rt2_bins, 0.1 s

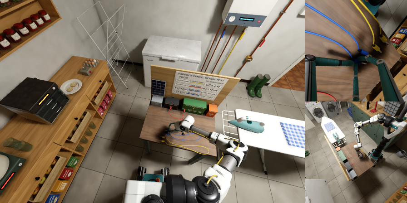R 505 -141 811, 3 44 -90, 7 90 44, 13, tips 0 -13 167, 11 5 201, -12 5 201. Base. Camera 47 -5 2001, 56 4 -83, 6 -100 0

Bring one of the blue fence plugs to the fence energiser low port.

0 128 128 135 128 128 128 254 128 128 128 125 129 127 131 128 127 128 128 128
